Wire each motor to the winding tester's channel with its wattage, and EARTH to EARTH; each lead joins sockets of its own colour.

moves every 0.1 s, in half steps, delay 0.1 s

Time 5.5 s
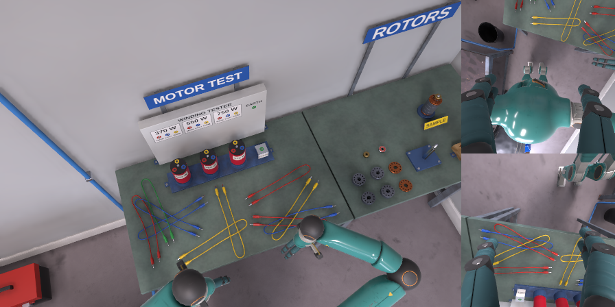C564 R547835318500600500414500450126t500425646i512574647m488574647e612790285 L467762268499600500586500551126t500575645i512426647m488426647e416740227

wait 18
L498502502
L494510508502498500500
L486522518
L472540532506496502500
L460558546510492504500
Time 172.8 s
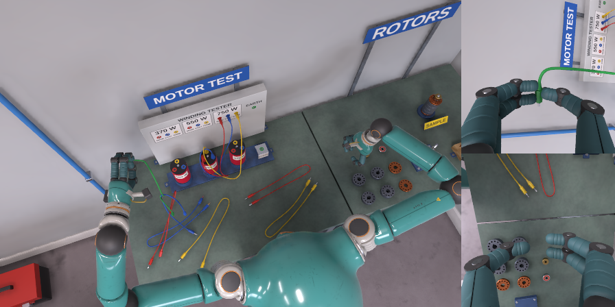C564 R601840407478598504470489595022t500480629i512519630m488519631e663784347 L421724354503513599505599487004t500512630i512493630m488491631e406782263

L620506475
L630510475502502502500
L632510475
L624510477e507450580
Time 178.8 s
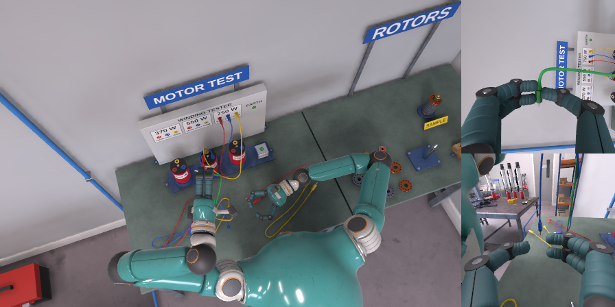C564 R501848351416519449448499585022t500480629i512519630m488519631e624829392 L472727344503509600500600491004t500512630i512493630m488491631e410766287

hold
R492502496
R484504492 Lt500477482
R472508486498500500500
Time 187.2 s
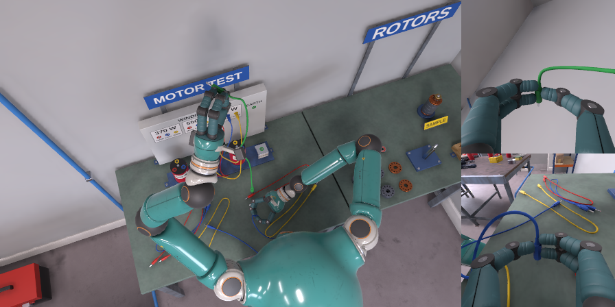C564 R503875354424550459452500588005t500487629i512509630m488510630e609808399 L488651356527432568525573563004t500512630i512493630m488490631e430753319

hold
hold
R504490502502502498500
R508476504504502494500
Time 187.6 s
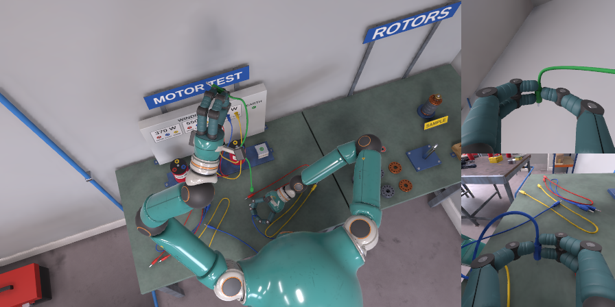C564 R503874354424550459453500588005t500487629i512509630m488510630e609808399 L488651356527432568525573563004t500512630i512493630m488490631e430753319

R512456510508500488500
R514442516512500484500
R512432528516500480500
R508426538520498478500e486370458
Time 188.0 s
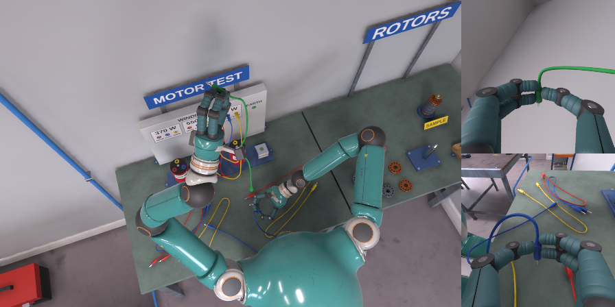C564 R506864357428559464453498588005t500487629i512509630m488510630e607790397 L488651356527432568525573563004t500512630i512493630m488490631e430753319

R506420538520498476500e491382450
R510418530520498474500e505408450
R520420524520498474500e522436456
R530422522522498474500e532458464
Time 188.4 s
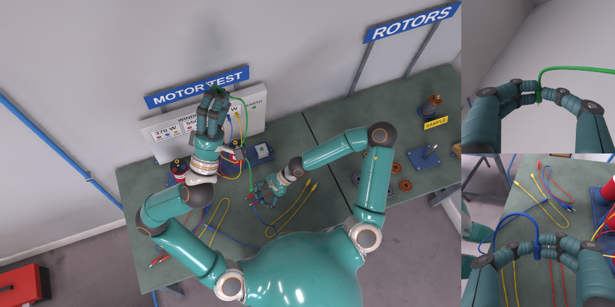C564 R508847364441576473451493587005t500487629i512509630m488510630e606765387 L488651356527432568525573563004t500512630i512493630m488490631e430753319

R544434524522498472500e536474472
R554456529522498470500e530490482
R552500531522498470500e512504498
R546542528522498468500e488512512
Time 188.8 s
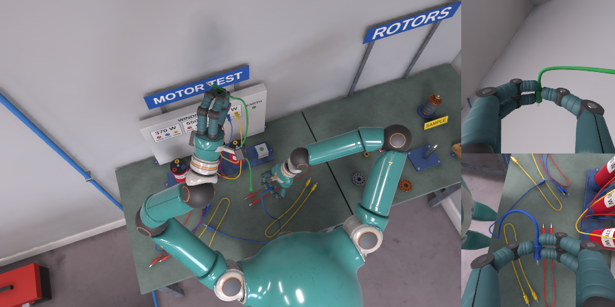C564 R519835370458590487448489585005t500487629i512509630m488510630e614759381 L488651356527432568525573563004t500512630i512493630m488490631e430753319

R534570522520498468500
R524578518520496470500
R520582514520496470500
R520582512520498472500
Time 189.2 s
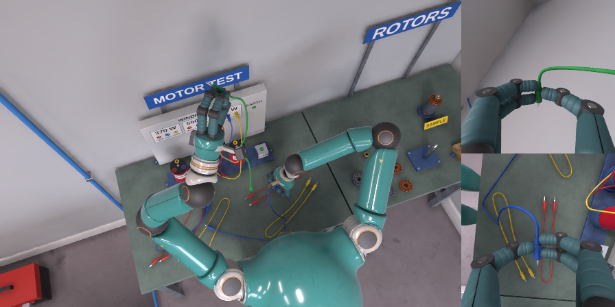C564 R526851375480598501444488582005t500487629i512509630m488510630e606760384 L488651356527432568525573563004t500512630i512493630m488490631e430753319

R524580508518498474500e414502509
R530580502516498474500e416510509
R534578494514498476500e420518509
R538574490512498478500e428526509
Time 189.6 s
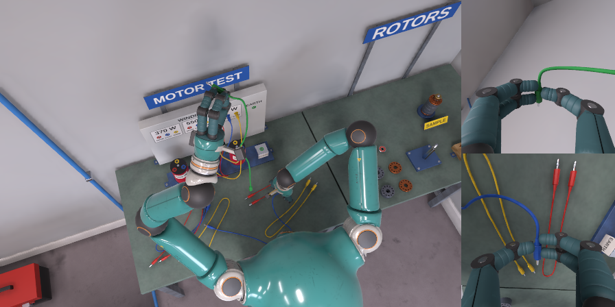C564 R532869377500599513440489580005t500487629i512509630m488510630e588761386 L488651356527432568525573563004t500512630i512493630m488490631e430753319

R528564494510498484500e440530509
R518558498506498488500e452534512
R508546500504500494500
R502534502
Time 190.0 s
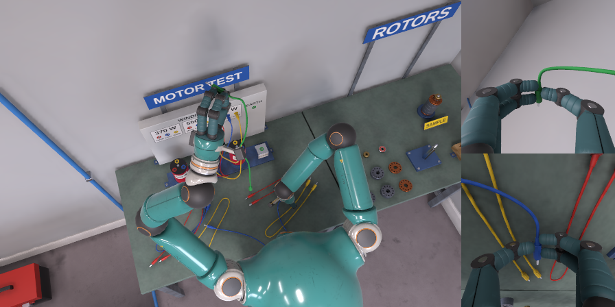C564 R538883376511597520438491578005t500487629i512509630m488510630e575768389 L488651356527432568525573563004t500512630i512493630m488490631e430753319

R500522502
R502514500
R500508500
R500506500
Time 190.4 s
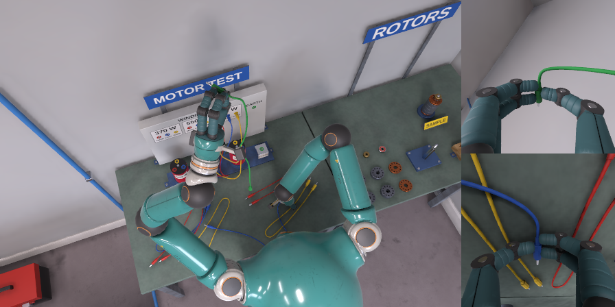C564 R538887376511597520438491578005t500487629i512509630m488510630e572772390 L488651356527432568525573563004t500512630i512493630m488490631e430753319

Rt500505497i500497498m500496498
Rt500498499i500505499m500503499
Rt500493501i500510500m500508500
Rt500493501i500510500m500509500
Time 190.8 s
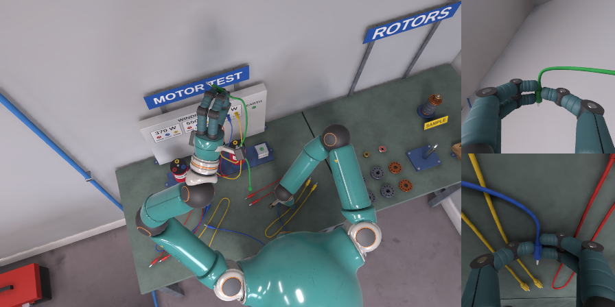C564 R538888376511597520438491578009t500486628i512511630m488512630e572773390 L488651356527432568525573563004t500512630i512493630m488490631e430753319

Rt500494501
Rt500498500i500503500m500503500
hold
hold
hold
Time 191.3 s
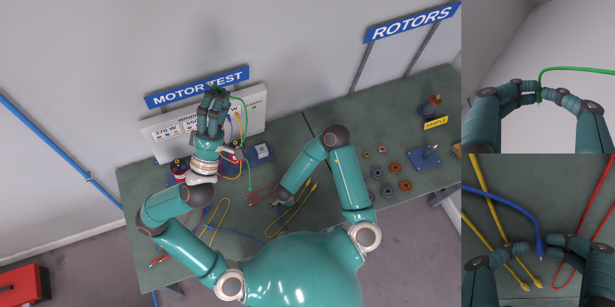C564 R538888376511597520438491578023t500480629i512519630m488519630e572773390 L488651356527432568525573563004t500512630i512493630m488490631e430753319

R500484500
R500466500500498500500
R504444510498490500500
R508426522494480502500e578456489
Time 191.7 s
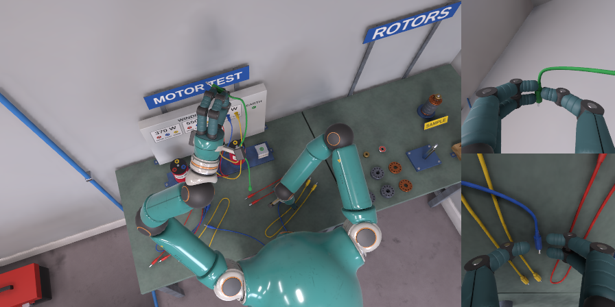C564 R538881377510597520436491576023t500480629i512519630m488519630e576768389 L488651356527432568525573563004t500512630i512493630m488490631e430753319

R510414542492472502500e608466491
R513412556492466502500e618478489
R527408554492464504500e632496485
R544404540494462504500e634498473
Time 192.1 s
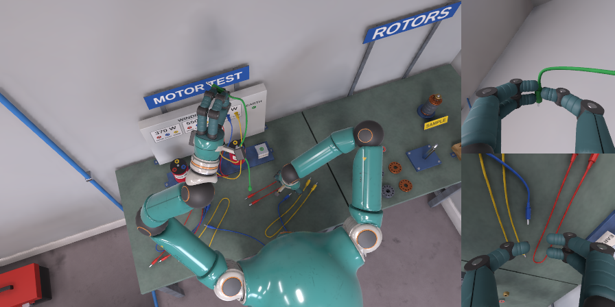C564 R541864386504598517422493562023t500480629i512519630m488519630e595763387 L488651356527432568525573563004t500512630i512493630m488490631e430753319

R556406529494460504500e630502461
R560408525494456504500e626520459
R568416523496456504500
R580426523496456506500
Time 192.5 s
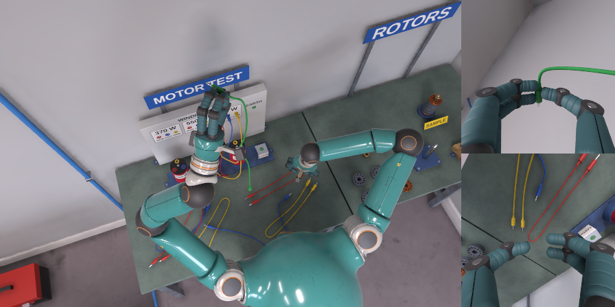C564 R555841393495599512406491533023t500480629i512519630m488519630e630766377 L488651356527432568525573563004t500512630i512493630m488490631e430753319

R590440521498456506500e609552441
R600458519498454506500
R606480519498454506500
R606500521500454508500
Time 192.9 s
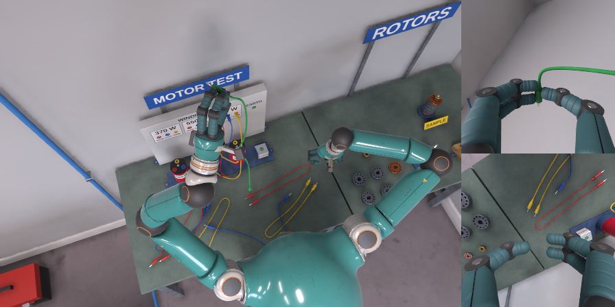C564 R573831397487599508401487505023t500480629i512519630m488519630e648775367 L488651356527432568525573563004t500512630i512493630m488490631e430753319

R602518529500458508500
R592528535502464506500
R574532533502472504500
R558530529502480504500
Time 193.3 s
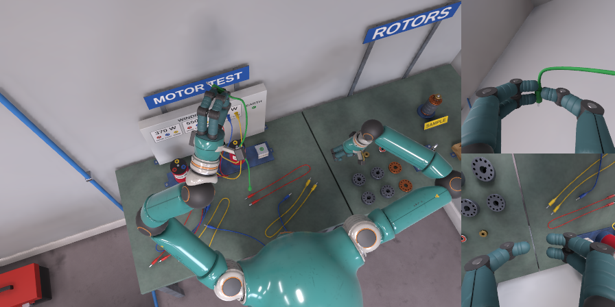C564 R595835404480598504405481477023t500480629i512519630m488519630e662787353 L488651356527432568525573563004t500512630i512493630m488490631e430753319

R540524520502490502500
R524516512
R512506506 L500500500
hold
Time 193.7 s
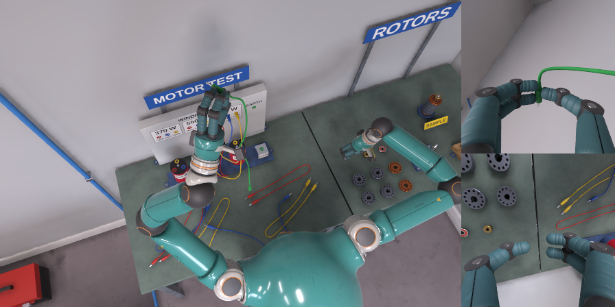C564 R602840407478598503407480470023t500480629i512519630m488519630e664789349 L488651356527432568525573563004t500512630i512493630m488490631e430753319

R500500500
hold
hold
L496516500
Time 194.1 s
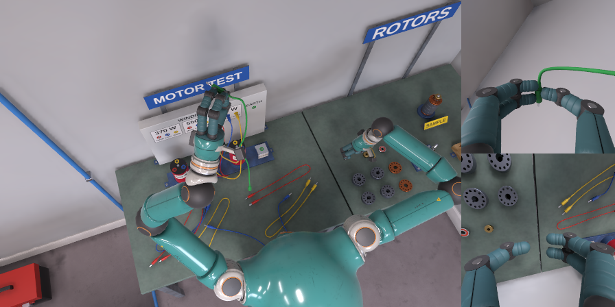C564 R603840407478598504407480470023t500480629i512519630m488519630e664789349 L488651356527432568525573563004t500512630i512493630m488490631e430753319

L490538498498500500500
L480566498494498500500
L474588496486494502500
L472602494466484508500
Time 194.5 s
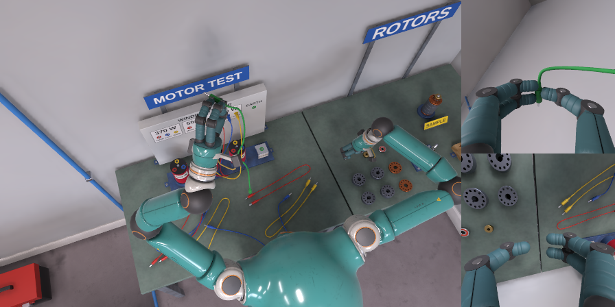C564 R603840407478598504407480470023t500480629i512519630m488519630e664789349 L484664356526435572524576560004t500512630i512493630m488490631e421761315

L472604492444476511500
L474602490432472513500
L474602492428474515500
L472604496430476515500
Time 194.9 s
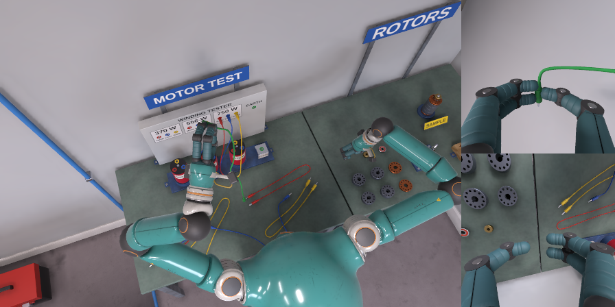C564 R603840407478598504407480470023t500480629i512519630m488519630e664789349 L478685355515470594509595529004t500512630i512493630m488490631e418759306

L470608498436478513500
L470612496458486508500e480514474
L468612496482492504500e452548458
L470600496
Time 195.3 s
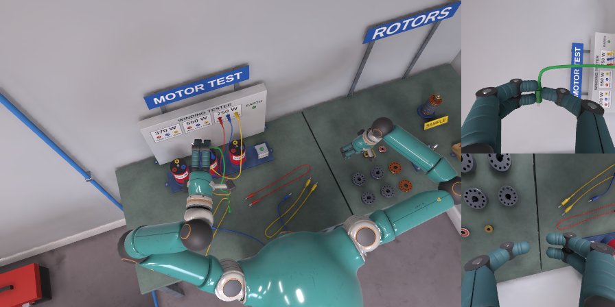C564 R603840407478598504407480470023t500480629i512519630m488519630e664789349 L471713354503508600500600492004t500512630i512493630m488490631e415760297

L476582498498500500500
L486556498
L492534498
L498514500
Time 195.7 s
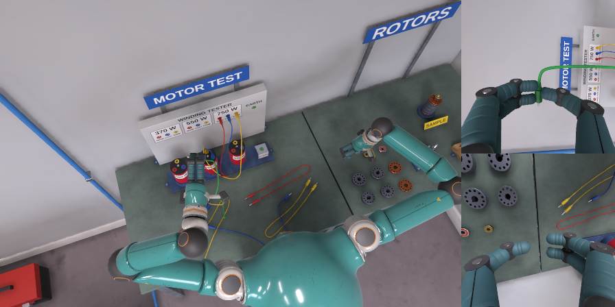C564 R603840407479598504407481470023t500480629i512519630m488519630e664789349 L467726353503509600500600491004t500512630i512493630m488490631e409769290

hold
L500500500
L500500500
hold
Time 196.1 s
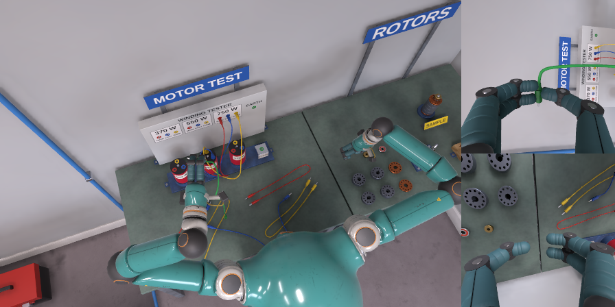C564 R603840407479598504407481470023t500480629i512519630m488519630e664789349 L467727353503509600500600491004t500512630i512493630m488490631e408770288

hold
hold
hold
hold
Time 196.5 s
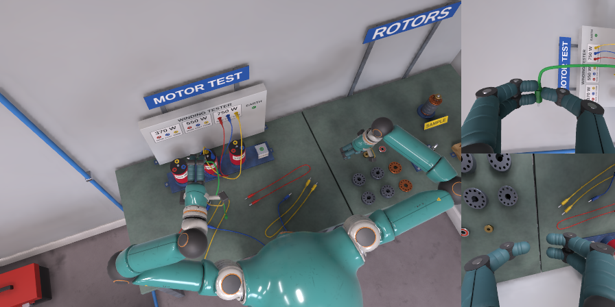C564 R603840407479598504407481470023t500480629i512519630m488519630e664789349 L467727353503509600500600491004t500512630i512493630m488490631e408770288

hold
hold
L500510500
L500522500
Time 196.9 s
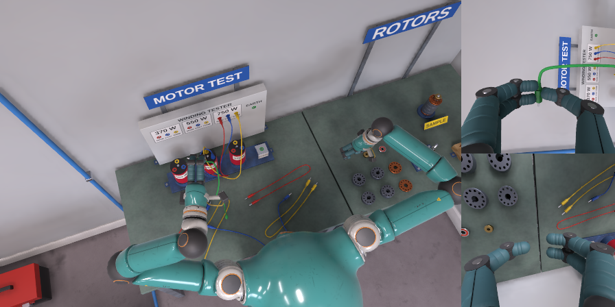C564 R603840407479598504407481470023t500480629i512519630m488519630e664789349 L467727353503509600500600491004t500512630i512493630m488490631e408770288

L500534500
L500544500
L500546500
L498544502
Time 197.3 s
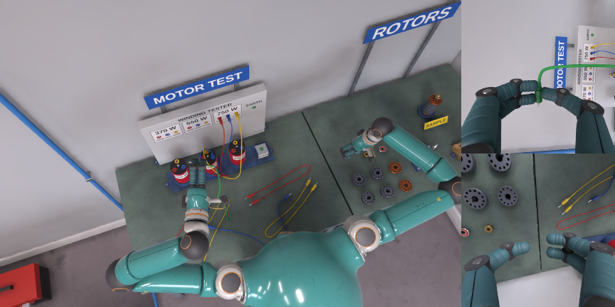C564 R603840407479598504407481470023t500480629i512519630m488519630e664789349 L467735353503509600500600491004t500512630i512493630m488490631e406774283

L496538510
L494528520
L494510532
L496492540
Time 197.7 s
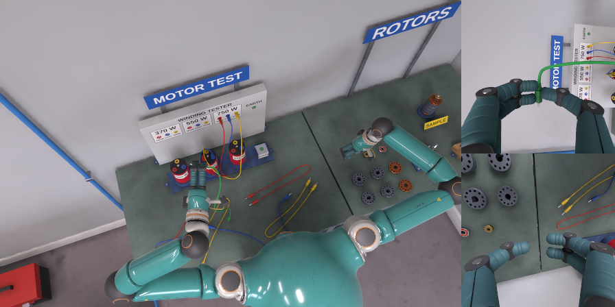C564 R603840407479598504407481470023t500480629i512519630m488519630e664789349 L466742356503509600500600491004t500512630i512493630m488490631e405777276

L500484542
L502484542500498498500
L506486542500496496500e507484552
L512488542500496492500e511482554
